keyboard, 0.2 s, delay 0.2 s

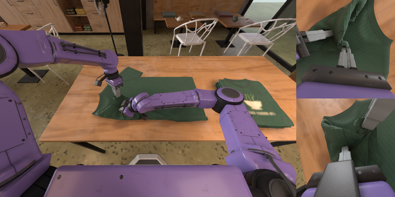R -156 518 286, -65 72 22, 31 -1 95, 0. L -186 472 368, 0 98 -20, -74 14 66, 3. Base. Head 0 54. Camera 542, 0 81 58, 100 0 0

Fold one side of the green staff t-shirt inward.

R> f1 L> a1 r2 w3 x1
